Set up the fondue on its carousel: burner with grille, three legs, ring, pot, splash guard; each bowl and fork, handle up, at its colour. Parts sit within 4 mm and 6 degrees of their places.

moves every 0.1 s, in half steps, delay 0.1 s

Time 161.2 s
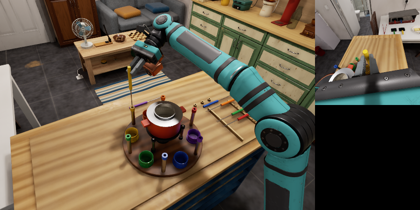C543 R477605401444550434424500565012

hold
hold
R501520498
R501544498
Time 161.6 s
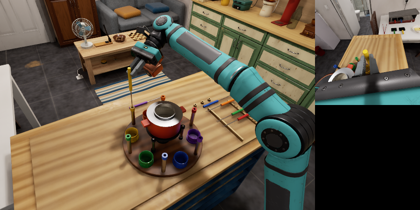C543 R477606401444550434424500565012

R501570498
R503578499
R503584499
R503580499
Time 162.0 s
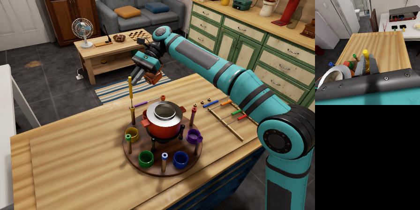C543 R477620401444550434424500565012

R501566498
R501548498
R501524498502500501500
R501510498
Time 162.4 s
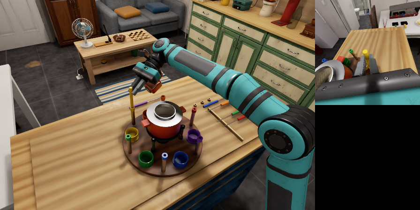C543 R477630401443550434424500565012

hold
hold
R503496499500500500517
hold
hold
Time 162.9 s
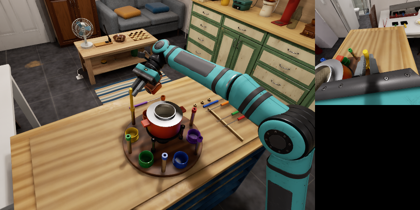C543 R477630401443550434424500565026

R501498498
hold
hold
hold
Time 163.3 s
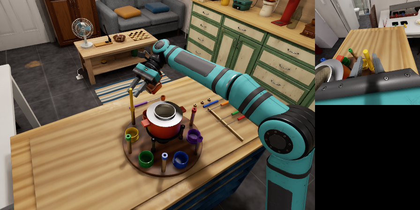C543 R477630401443550434424500565029

hold
R512484510
R526472526
R544462543501502498500
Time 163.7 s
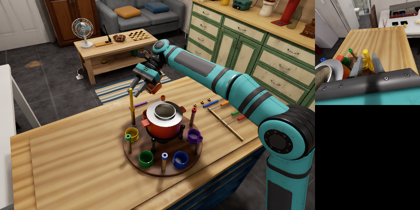C543 R478629402443550434424500565029

R558464550504502498500
R581480548509504494500
R600504544515506488500
R616526538518510483500
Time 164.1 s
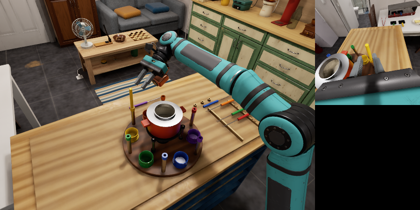C543 R489624411443553437425499566029

R622540536519510481500
R623546535520510480500
R623548535521510478500
R624546533521510478500
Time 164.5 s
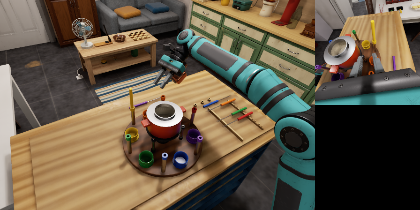C543 R510631417446566447430500571029

R627546533521510478500
R626546534521510478500
R626546534520512477500
R626546534520512477500
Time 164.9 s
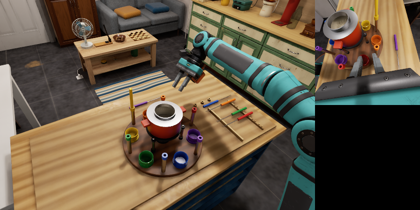C543 R532639423452578459434500575029

R627546533520510477500
R626546534521510475500
R626544534519510474500
R626544534519512474500
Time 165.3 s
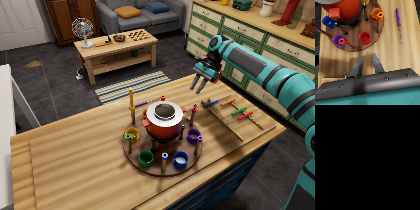C543 R554648429461588471440499580029

R627544533517510473500
R627544533516510475500
R627544533516510475500
R624542533516510475500
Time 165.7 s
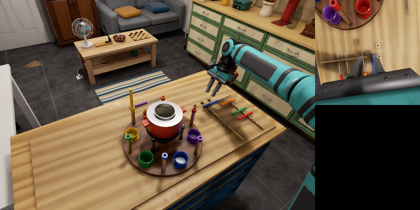C543 R577656435473595482445500583029

R615538529515510477500
R592530524513508480500
R567522518510506485500
R538512508
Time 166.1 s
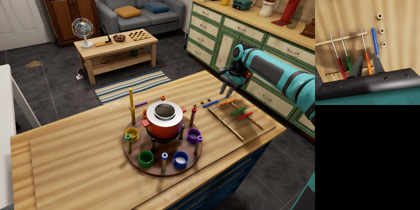C543 R596662440485598491450500587029

hold
hold
R499498497501500498500
hold
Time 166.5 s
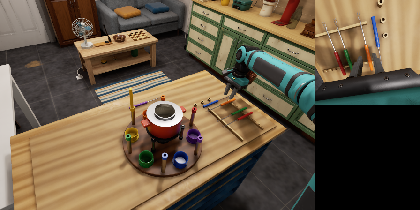C543 R599664441487599493451500587029

hold
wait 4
R498496496
hold
hold
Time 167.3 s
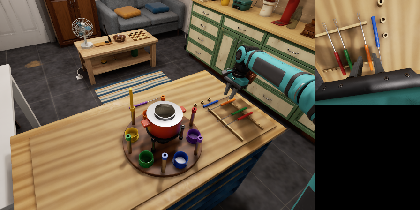C543 R599663441488599493451500587029

hold
R501520498
R501542498
R501564498
R501564498
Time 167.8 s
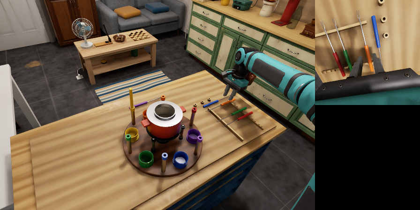C543 R599668441488599493451500587029

R501552498
R501532498
R499514497
hold
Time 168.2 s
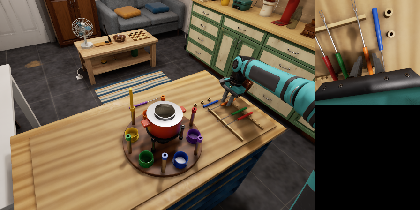C543 R599677441488599493451500587029

hold
hold
R499498497500500500471
hold
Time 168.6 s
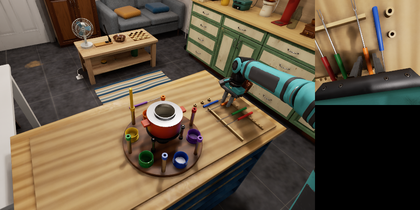C543 R599677441488599493451500587023

hold
hold
R499484497501498498500
R497464498501496498500
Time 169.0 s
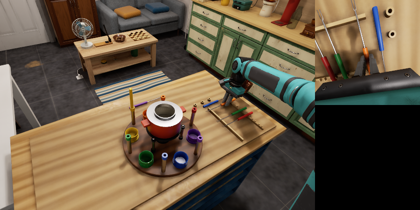C543 R599677441488599493450500587012

R489444495503488495500
R478438493507478490500
R468444491513468484500
R463454490516462482500
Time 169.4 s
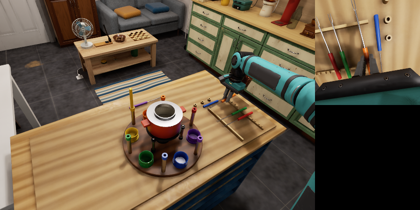C543 R596668440494600495441500581012

R462462489516460482500
R462466489517458485500
R458468492517458485500
R458466492519458486500
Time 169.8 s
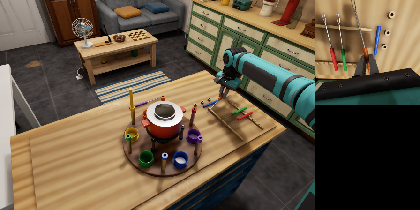C543 R589662439504600505422500563012

R458466492520460487500
R458466492522460488500
R458466492523460491500
R457464493523460491500
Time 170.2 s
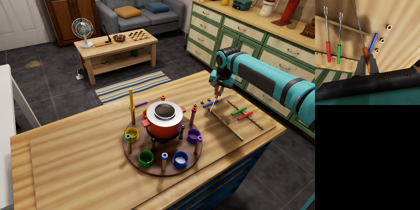C543 R582656438509598520409500542012

R455464492523460494500
R454466494523458494500
R452466493524458496500
R454466494525458498500
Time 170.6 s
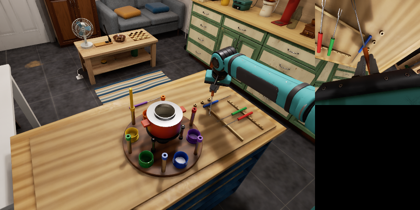C543 R574651438507593535402500518012

R454464494524460499500
R453462491525460502500
R451464492525460502500
R451464492524458504500
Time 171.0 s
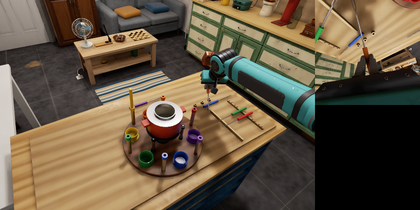C543 R565645437496587549400500493012

R451464492524458504500
R452464490523458508500
R450464489523460508500
R450464489522460510500
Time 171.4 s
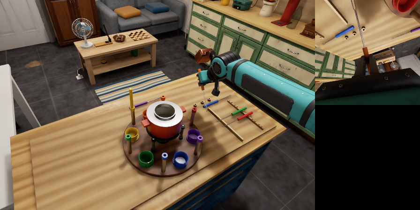C543 R556639435480579558405500468012

R448462488521460511500
R448462488522458514500
R449462486522458514500
R449464486521458516500
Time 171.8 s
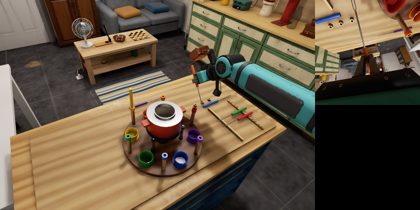C543 R547633434460569561416500445012

R448464485518458516500
R448462485517458518500
R449462483517458518500
R449460483516458520500
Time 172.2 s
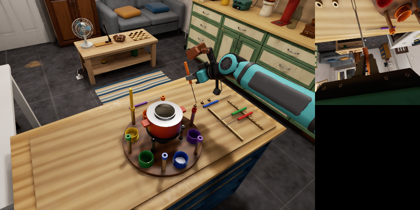C543 R538627432440558555433500426012

R448460481516458520500
R448462481513458520500
R449462479512458522500
R451462480511458524500
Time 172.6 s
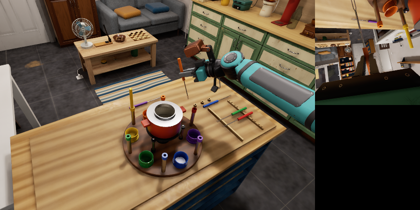C543 R528620428421545542453500412012

R452462478508458524500
R452462478508458524500
R452462478506458523500
R453460477505458525500
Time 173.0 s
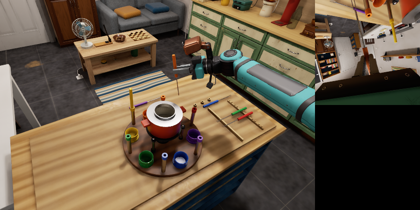C543 R520614425408531522477501403012

R453466477501458524500
R456470476501458524500
R463488480499464521500
R475510484500474514500
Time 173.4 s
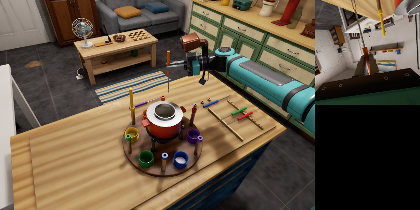C543 R512609422402518500501500400012

R486524488499484509500
hold
R498508496
hold
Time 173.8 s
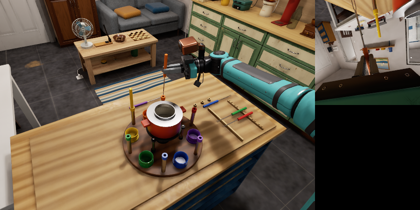C543 R510612421401514493508500400012

hold
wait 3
R501500498
R501504498
R501508498
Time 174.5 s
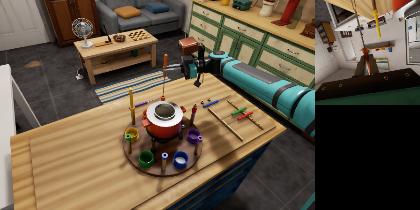C543 R510613421401514493508500400012

R501510498
R501510498
R501512498
R501512498
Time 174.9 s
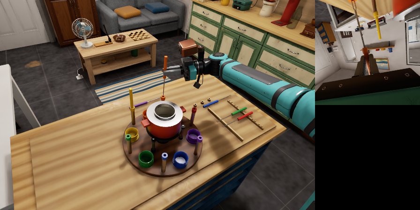C543 R510615421401514493507500400012

R499508497
hold
hold
R502498497
hold
